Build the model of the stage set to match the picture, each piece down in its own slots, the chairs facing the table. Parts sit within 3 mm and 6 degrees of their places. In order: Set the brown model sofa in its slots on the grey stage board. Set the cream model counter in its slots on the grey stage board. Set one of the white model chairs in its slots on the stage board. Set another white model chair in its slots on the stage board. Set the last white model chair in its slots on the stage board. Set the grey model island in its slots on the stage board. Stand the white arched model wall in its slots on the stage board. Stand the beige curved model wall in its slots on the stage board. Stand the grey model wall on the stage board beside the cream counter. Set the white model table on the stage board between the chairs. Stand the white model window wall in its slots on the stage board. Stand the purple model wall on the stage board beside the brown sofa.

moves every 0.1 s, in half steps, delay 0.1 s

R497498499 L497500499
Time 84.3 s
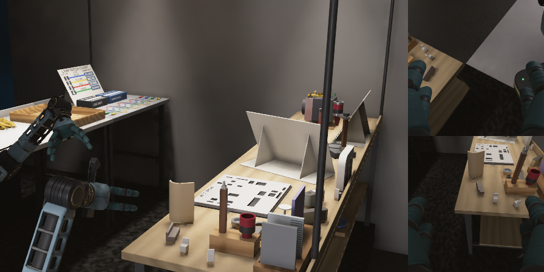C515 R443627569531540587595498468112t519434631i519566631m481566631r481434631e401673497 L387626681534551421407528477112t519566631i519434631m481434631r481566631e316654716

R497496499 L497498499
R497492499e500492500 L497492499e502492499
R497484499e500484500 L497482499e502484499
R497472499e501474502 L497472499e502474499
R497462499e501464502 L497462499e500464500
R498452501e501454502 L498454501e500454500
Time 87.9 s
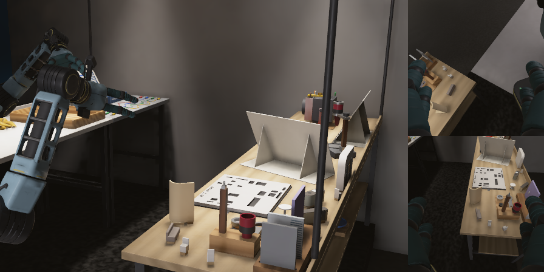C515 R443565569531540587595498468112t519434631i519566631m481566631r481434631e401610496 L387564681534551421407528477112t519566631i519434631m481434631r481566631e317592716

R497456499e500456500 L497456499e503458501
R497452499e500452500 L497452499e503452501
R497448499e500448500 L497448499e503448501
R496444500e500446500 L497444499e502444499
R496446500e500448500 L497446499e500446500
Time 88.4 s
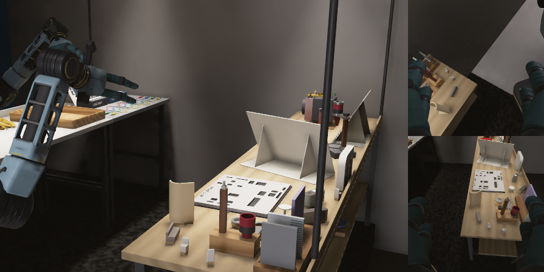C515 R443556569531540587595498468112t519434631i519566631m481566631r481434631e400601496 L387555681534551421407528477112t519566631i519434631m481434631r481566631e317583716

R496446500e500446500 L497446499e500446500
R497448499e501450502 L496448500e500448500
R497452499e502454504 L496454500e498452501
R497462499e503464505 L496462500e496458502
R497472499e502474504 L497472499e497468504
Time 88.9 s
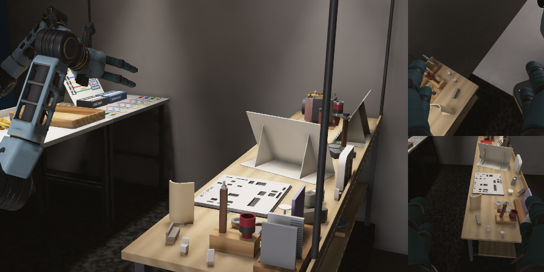C515 R443546569531540587595498468112t519434631i519566631m481566631r481434631e401592496 L387545681534551421407528477112t519566631i519434631m481434631r481566631e316573716

R498482501 L497482499
hold
hold
hold
hold
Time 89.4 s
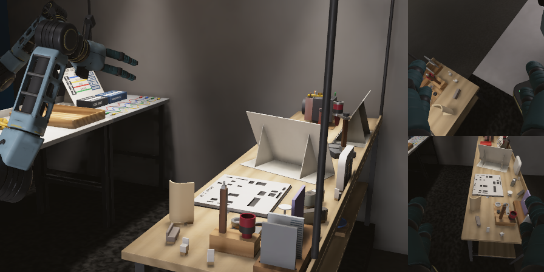C515 R443542569531540587595498468112t519434631i519566631m481566631r481434631e401588497 L387542681534551421407528477112t519566631i519434631m481434631r481566631e316569716

hold
B502502499
B505506497
B509510494
B513513492
R497498506 B517516491
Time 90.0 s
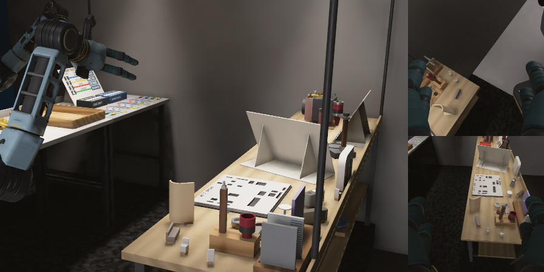C515 R443542570531539586594498467112t519434631i519566631m481566631r481434631e401588499 L388541682534551421407528478112t519566631i519434631m481434631r481566631e318569719

B520520489
B523523487
B526526484
B529529483
B532533481
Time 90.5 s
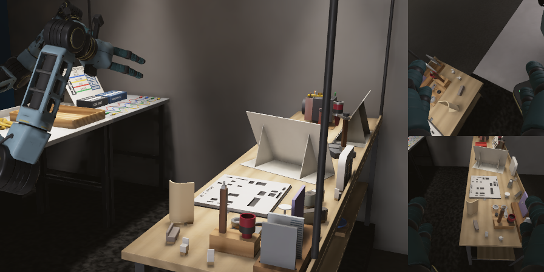C515 R447542579535540585593498463112t519434631i519566631m481566631r481434631e401588509 L397541693530551419406528482112t519566631i519434631m481434631r481566631e328569732

B536535479
B539538477
B541540476
B543543475
B546545474
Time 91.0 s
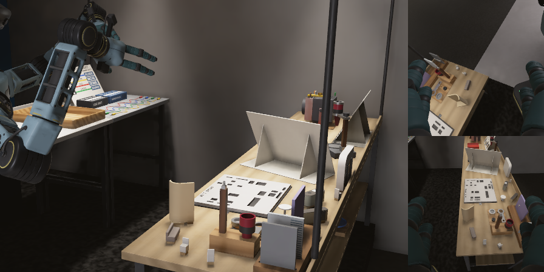C515 R454542593541540582590498456112t519434631i519566631m481566631r481434631e403588528 L413542711524551417405528489112t519566631i519434631m481434631r481566631e347569756

B548547473
B550549471
B551551470
B553552469
B554553469
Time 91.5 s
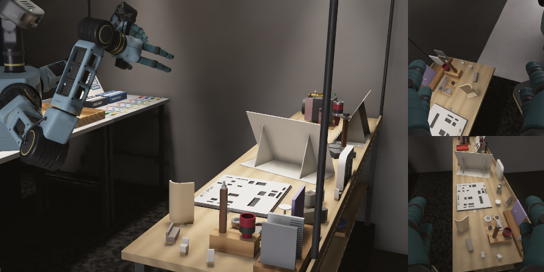C515 R465542612549540577585498447112t519434631i519566631m481566631r481434631e407588552 L436541734516551415404528499112t519566631i519434631m481434631r481566631e375569784

B555553468
B556554468
B557555468
B557556467
B557556467
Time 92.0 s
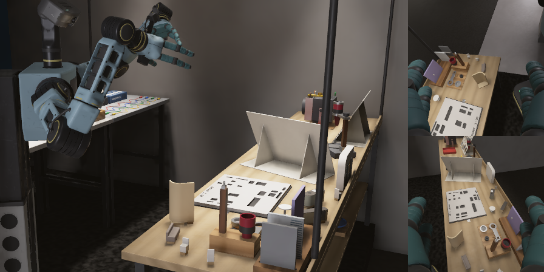C515 R480542632558540571578498438112t519434631i519566631m481566631r481434631e416588578 L465541756506551414404528510112t519566631i519434631m481434631r481566631e409569813

B557555467
B556555468
B556554468
B555553468
L497498499 B554552469
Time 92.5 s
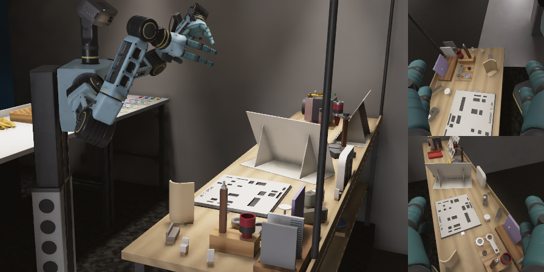C515 R497542651566540564570498429112t519434631i519566631m481566631r481434631e427588605 L497542776496551414406528521112t519566631i519434631m481434631r481566631e448569839

B552551470
B551550471
B549548471
B547546473
B544544474
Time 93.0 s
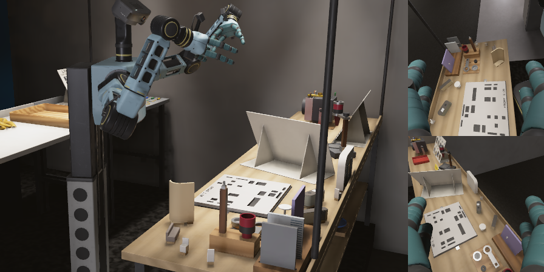C515 R515542666572540556562498422112t519434631i519566631m481566631r481434631e440588627 L528541790486551415409528531112t519566631i519434631m481434631r481566631e487569858

B542542476
B540539477
B537537478
B534534480
B531531482
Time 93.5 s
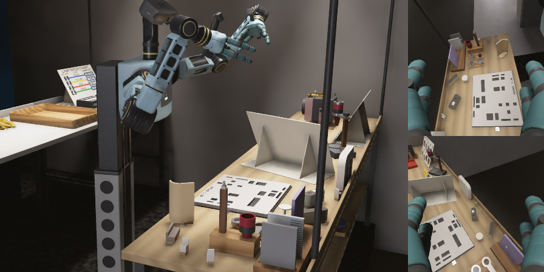C515 R530542676577540550555498417112t519434631i519566631m481566631r481434631e453588644 L554541799479551416412528539112t519566631i519434631m481434631r481566631e519569870

B528528484
B525525485
B522522487
B518518489
B514515492
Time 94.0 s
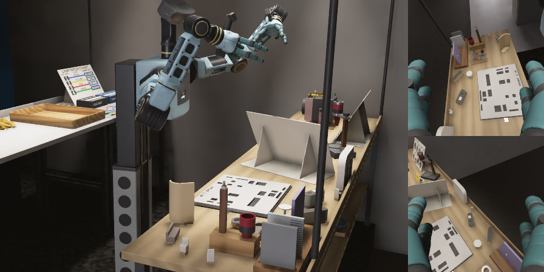C515 R541542682580540545550498414112t519434631i519566631m481566631r481434631e462588655 L572541804474551418415528544112t519566631i519434631m481434631r481566631e540569877

B511511494
B508507496
B504504497
hold
hold
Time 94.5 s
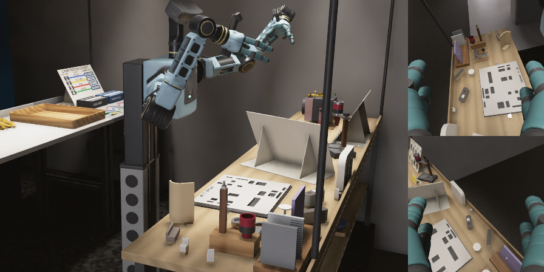C515 R545542685581540544549498413112t519434631i519566631m481566631r481434631e465588659 L578541805473551418415528546112t519566631i519434631m481434631r481566631e549569879

hold
hold
hold
R488506495508506507500t500507500i500493500m500493500r500507500 L493514513501498502500
R474514487515512515500t500512500i500488500m500488500r500512500 L486530524502494504500
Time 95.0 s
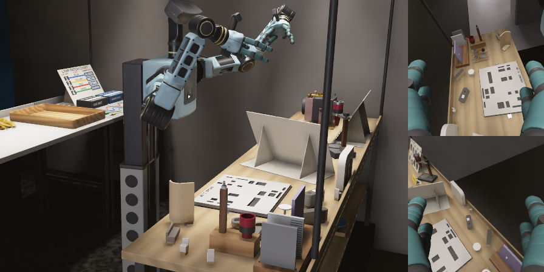C515 R545542684581540544549498413112t519434631i519566631m481566631r481434631e465588659 L578541805473551418416528546112t519566631i519434631m481434631r481566631e549569879

R457530476528520526500t500511500 L474560535503490505500
R448548467537528534500t500511499i500489499m500489499r500511499 L464588543504486507500
R442566461545534541500t500511500i500489500m500489500r500511500 L456618545506484511500
R440578458550540546500t500511500i500489500m500489500r500511500 L451638548507480512500
R439586456552546549500t500512500i500488500m500488500r500512500e469554519 L447650545508480514500
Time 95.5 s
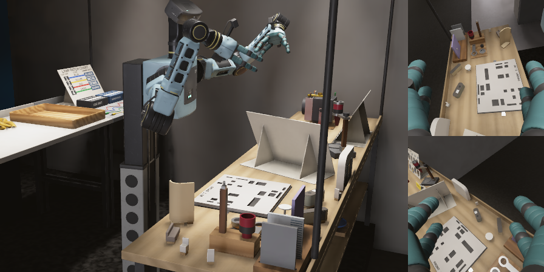C515 R538548679580544541536520409083t519451631i519550631m481550631r481450631e465594661 L574553810477551417412524540112t519566631i519434631m481434631r481566631e540575890

R438588454553548551500t500512500i500489500m500489500r500511500e446544518 L444656544508478514500
R437590455552550549500t500512500i500489500m500489500r500511500e426536520 L443658542506480515500
R437592457551552547500t500512500i500488500m500488500r500512500e417532523 L442658541506478515500
R440590458548552546500t500505500i500489500m500489500r500511500e413526525 L444652540505478513500
R446588459547554545500t500505500i500495500m500495500r500505500e411520528 L447650541505478513500e395466521
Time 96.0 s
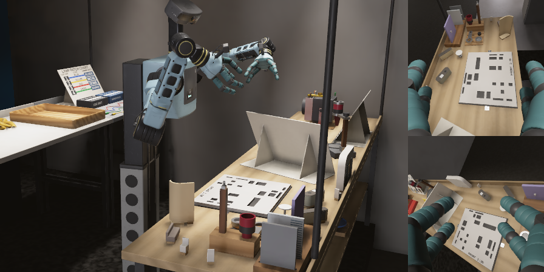C515 R527565671576554535497557418050t519469631i519535631m481535631r481465631e456605665 L565582818484552416405515528112t519566631i519434631m481434631r481566631e513573907

R448588460545554541500t500502500e411516533 L450648541505478513500e411510517
R448588460544556539500i500498500m500498500r500502500e408508537 L450646541505480513500e420552512
R447590461544558539500t500504499i500492498m500492498r500508498e410508540 L449640537502480512500e424574507
R444590460544560539500t500501500i500497500m500497500r500503500e414504543 L451632531502482512500e430582502
R446592459545562537500i500499500m500499500r500501500e427508545 L456616524501484511500e439578497
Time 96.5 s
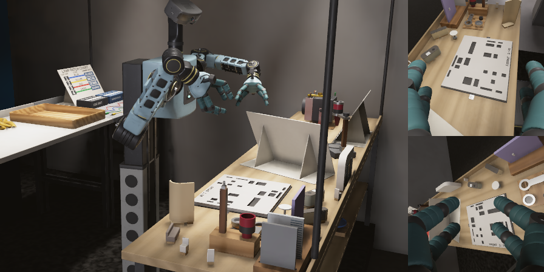C515 R517583662571565527454572448038t519474631i519527631m481527631r481473631e439609671 L556611826492553416401506514112t519566631i519434631m481434631r481566631e494573910

R446594456544564535500t500498500 L464596517501488511500e446572493
R449596457543568533500t500499500 L474568510e462552493
R449598457541568532500
R450598459540570531500
R452598458540570531500
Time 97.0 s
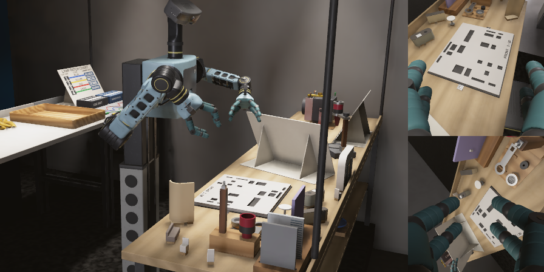C515 R507601654565573519426567496036t519474631i519526631m481526631r481474631e427611680 L549628829495552415400501506112t519566631i519434631m481434631r481566631e484585909

R453598460539572529500
R455600459538574527500
R456600461536576524500
R457600460535576522500
R458602461532576521500
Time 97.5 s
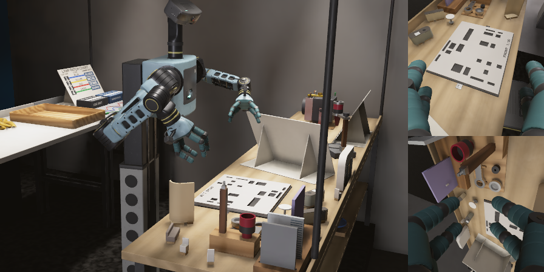C515 R498620646558581510426547548036t519473631i519526631m481526631r481474631e421615688 L549629829495553415400500506112t519566631i519434631m481434631r481566631e484586909

R460602460531578519500
R463604461530578518500
R465604462529580516500
R468606463528580514500
R471606464525582512500
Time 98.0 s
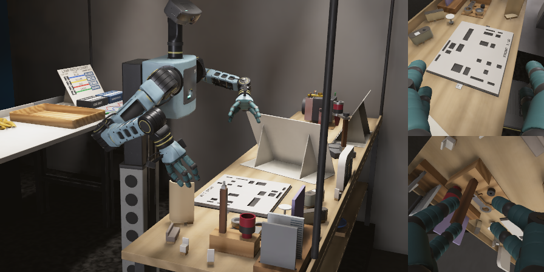C515 R490640638550586500457525587036t519473631i519526631m481526631r481474631e419617695 L549629829495553415400500506112t519566631i519434631m481434631r481566631e484586909

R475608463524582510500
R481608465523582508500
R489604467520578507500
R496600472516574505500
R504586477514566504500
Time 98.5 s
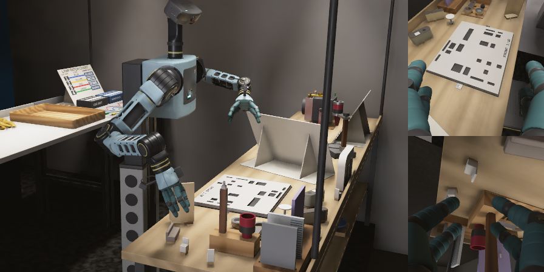C515 R486661630542590491507507600036t519473631i519526631m481526631r481474631e421622698 L549629829495553415400500506112t519566631i519434631m481434631r481566631e484586909

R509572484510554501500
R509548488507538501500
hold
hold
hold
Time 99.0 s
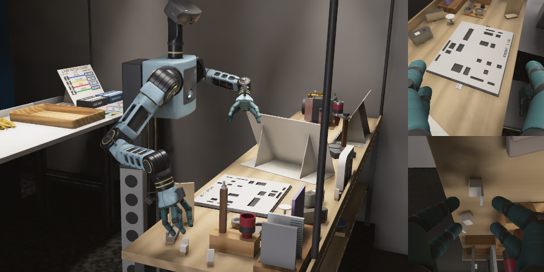C515 R486674627536592484540500592036t519473631i519526631m481526631r481474631e425627700 L549629829495553415400500506112t519566631i519434631m481434631r481566631e484586909

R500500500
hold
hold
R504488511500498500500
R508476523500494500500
